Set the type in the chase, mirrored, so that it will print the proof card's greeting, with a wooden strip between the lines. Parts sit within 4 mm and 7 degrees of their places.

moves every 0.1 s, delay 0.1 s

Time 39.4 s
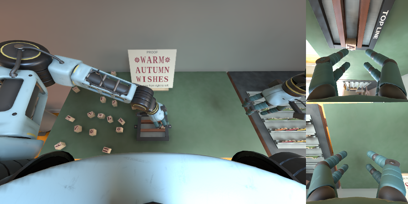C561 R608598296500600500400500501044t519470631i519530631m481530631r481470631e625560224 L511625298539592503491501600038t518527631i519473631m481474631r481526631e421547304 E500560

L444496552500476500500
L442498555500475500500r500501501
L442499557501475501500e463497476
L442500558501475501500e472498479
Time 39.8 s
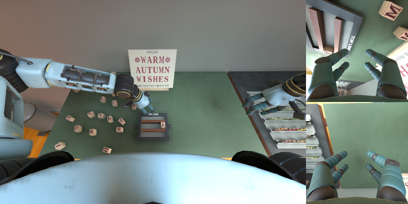C561 R608598296500600500400500501044t519470631i519530631m481530631r481470631e626560223 L493624316537592513464502593039t518527631i519472631m481472631r481528631e405545296 E500560

L443500559501476501500e476498481
L443500559501476500500e484500486
L444499560501476500500
L445499561501476501500
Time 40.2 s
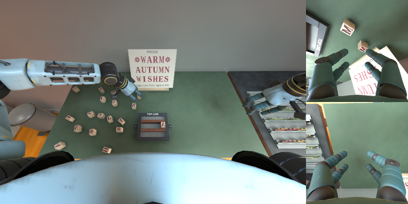C561 R608597296500600500400500501044t519470631i519530631m481530631r481470631e626560224 L474624337532592523439501579039t518527631i519472631m481472631r481528631e396545289 E500560

L445500561501477501500
L446500562501478501500
L447500562501478501500
L448499563501478501500e515506514
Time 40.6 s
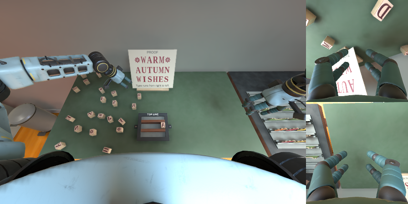C561 R608598296500600500400500501044t519470631i519530631m481530631r481470631e626560223 L456624358524592531420501561039t518527631i519472631m481472631r481528631e394546288 E500560

L449499564501478500500e520507517
L450500562501478500500e526508522
L453503560501479501500
L460507552501482501500
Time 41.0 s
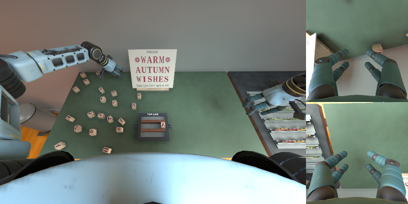C561 R608597296500600500400500501044t519470631i519530631m481530631r481470631e626560223 L439624380516592535408501539039t518527631i519472631m481472631r481528631e400549292 E500560

L468512543501486501500
L478512529501490501500
L489509515
hold
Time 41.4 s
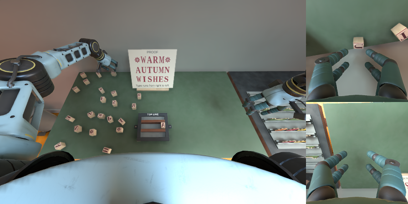C561 R608598296500600500400500501044t519470631i519530631m481530631r481470631e626560223 L428628394510592537403501524039t518528631i519472631m481472631r481528631e412555299 E500560

L500501501
hold
hold
L500508498
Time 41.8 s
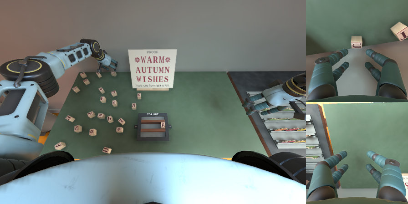C561 R608597296500600500400500501044t519470631i519530631m481530631r481470631e626560223 L427628395509592538403500523039t518528631i519472631m481472631r481528631e414557300 E500560

L500516497
L500519497
L500516498
L500511498
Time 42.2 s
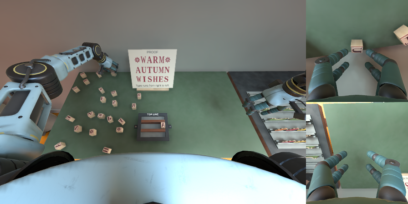C561 R608597296500600500400500501044t519470631i519530631m481530631r481470631e626560223 L427633394509592538403500523039t518528631i519472631m481472631r481528631e415559300 E500560

L500506499t500495500i500504500m500505500r500494500
hold
Lt500495500i500504500m500505500r500494500
Lt500495500i500504501m500505500r500494500
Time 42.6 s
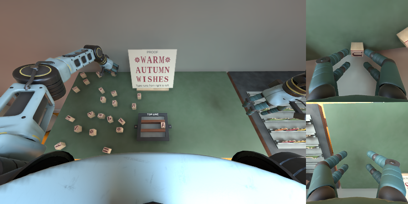C561 R608597296500600500400500501044t519470631i519530631m481530631r481470631e626560223 L428636395509592538403500523032t518523631i519475631m481476631r481524631e417561301 E500560

Lt500496500i500504500m500505500
Li500505500
Lt500497499i500504499m500503499r500496499
Lt500494498i500508498m500507498r500492497
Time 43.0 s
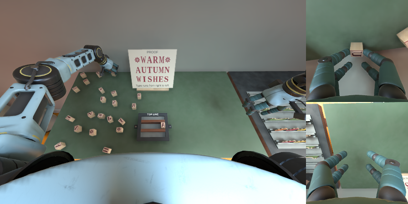C561 R608598296500600500400500501044t519470631i519530631m481530631r481470631e626560223 L428636395509592538403500523027t518521632i519478631m481481631r481519631e417561301 E500560

Li500508497
L499492498t500493498i500510497m500506498r500493498
L499484498
L500474498
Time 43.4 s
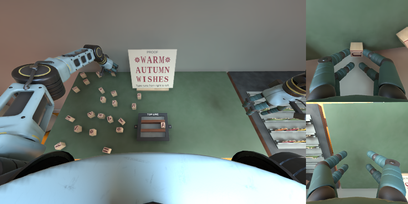C561 R608598296500600500400500501044t519470631i519530631m481530631r481470631e626560223 L427634394509592538403500523025t518520631i519478631m481487629r481511629e416561301 E500560

L501467497
L509467488500504500500e480476492
L518471476500509499500e472473487
L530479462500514499500
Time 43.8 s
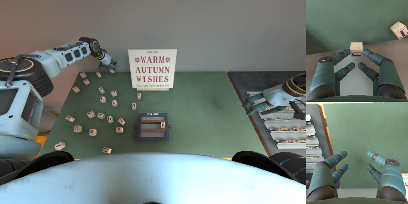C561 R608598296500600500400500501044t519470631i519530631m481530631r481470631e626560223 L429624393509592538403500525025t518519631i519478631m481488629r481510629e411555299 E500560

L539486451500518499500
L546492443500521500500
L549496439499523500500
L550499438499524500500e482490484
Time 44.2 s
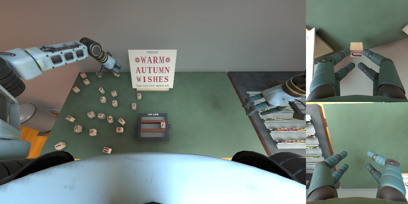C561 R608598296500600500400500501044t519470631i519530631m481530631r481470631e626560223 L442620377517592536410499544025t518519631i519478631m481488629r481510629e400547293 E500560

L551500437499524499500
L551500437499524499500
L551500437499524499500
L550500436499525500500
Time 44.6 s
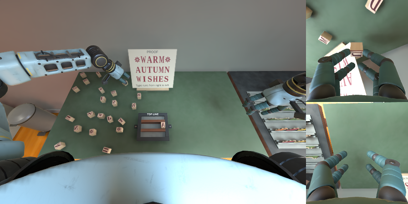C561 R608597296500600500400500501044t519470631i519530631m481530631r481470631e626560223 L460619356526592530425499567025t518519631i519478631m481488629r481510629e395544288 E500560

L550500436499525500500e502498502
L550500437499524500500e508496507
L550501437499524499500e512495510
L549501436499524499500
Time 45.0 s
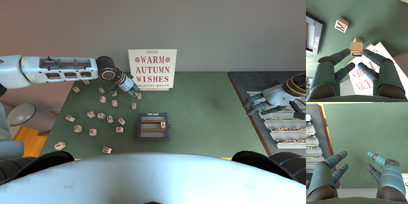C561 R608597296500600500400500501044t519470631i519530631m481530631r481470631e626560224 L477619335533592522447499584025t518519631i519478631m481488629r481510629e395543288 E500560

L549500436499524500500
L549500436499524500500
L549500437499524500500
L547503439499523499500
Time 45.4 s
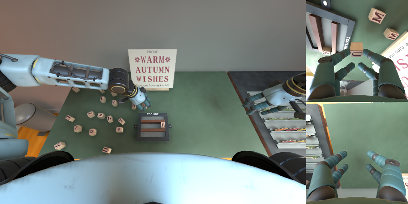C561 R608597296500600500400500501044t519470631i519530631m481530631r481470631e626560224 L493619314537592512472499596025t518519631i519478631m481488629r481510629e401542293 E500560

L543506443499522499500
L536511452500518499500e537506519
L527514463500514499500
L516511476500509499500
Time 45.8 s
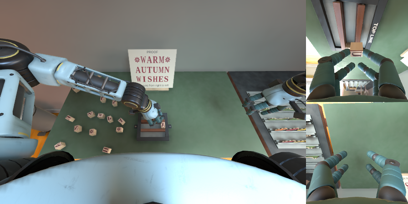C561 R608598296500600500400500501044t519470631i519530631m481530631r481470631e625560224 L507622296539592503495499600025t518519631i519478631m481488629r481510629e413544300 E500560

L507506488
hold
hold
hold
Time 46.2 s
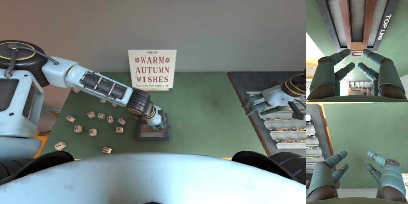C561 R608598296500600500400500501044t519470631i519530631m481530631r481470631e625560223 L510625291539592500501499600025t518519631i519478631m481488629r481510629e418546303 E500560

hold
L499506500499500500500
L499512501
L499516501
L500515500t500495498r500501500
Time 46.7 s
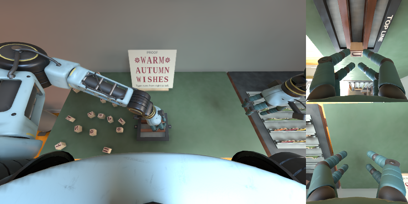C561 R608598296500600500400500501044t519470631i519530631m481530631r481470631e625560223 L510627292539592499501500600025t518519631i519478631m481488629r481510629e419547303 E500560

L500514499
L501512499
L501511499
L501509499
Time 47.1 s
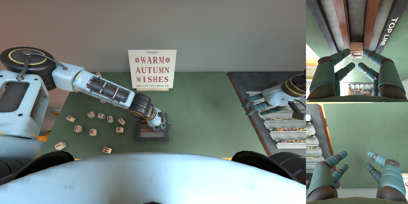C561 R608598296500600500400500501044t519470631i519530631m481530631r481470631e625560223 L511632292539592499501501600025t518520631i519478631m481488629r481510629e420551303 E500560

L500506499
L500504499
hold
hold
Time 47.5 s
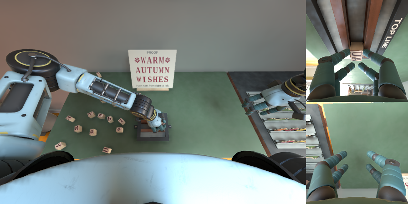C561 R608598296500600500400500501044t519470631i519530631m481530631r481470631e625560223 L511635292539592499501501600025t518520631i519478631m481488629r481511629e421552303 E500560

hold
Lt500497500i500505499
Lt500499500i500499500
Lt500502500i500498500m500498500r500502500
Lt500504500i500497500m500496500r500504500
L499500499
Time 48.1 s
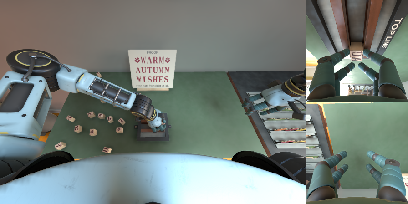C561 R608598296500600500400500501044t519470631i519530631m481530631r481470631e625560223 L511635292539592499501500600027t518520631i519477631m481488629r481511629e421552303 E500560

Li500498500
Li500498500
Li500498500
L499497499i500498500
L499493499
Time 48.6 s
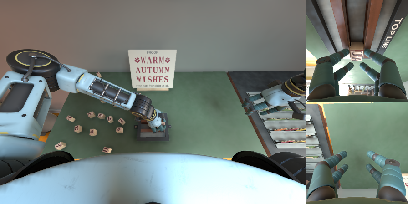C561 R608598296500600500400500501044t519470631i519530631m481530631r481470631e625560223 L511635292539592499501500600033t518523631i519474631m481484629r481514629e421553303 E500560

L499486499t500499500i500501500m500497501r500505501
L499479499t500499500i500503500m500495502r500507502
L493476504500497499500t501500500m500494502r500507502
L483479515500491498500t500501500i500502500m500495501r500506501
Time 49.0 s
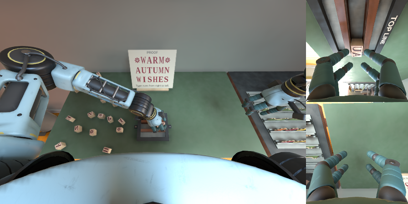C561 R608598296500600500400500501044t519470631i519530631m481530631r481470631e625560223 L511630292539592500500500600031t518523631i519475631m481481630r481519630e420550303 E500560

L470485527500483497500m500496501r500504501
L457490538500476497500
L448494546501471496500
L442496551502467496500
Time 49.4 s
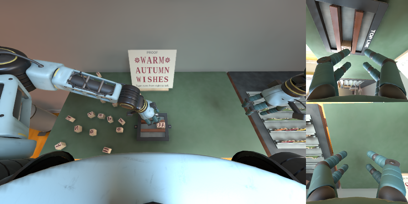C561 R608598296500600500400500501044t519470631i519530631m481530631r481470631e625560223 L501625302542591508480501598031t518524631i519476631m481477631r481523631e409547299 E500560

L440498553502466496500
L438499553503465496500e461501464
L438500553503465496500
L438500553504465496500
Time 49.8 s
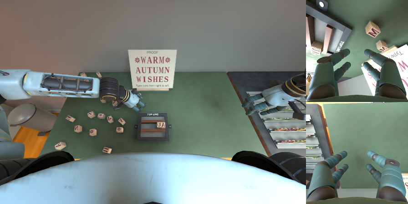C561 R608598296500600500400500501044t519470631i519530631m481530631r481470631e626560223 L481623321540588526444501583031t518524631i519476631m481477631r481523631e393547287 E500560

L437499554504465497500
L437499554505465498500
L437499553505465498500
L437500552505464498500
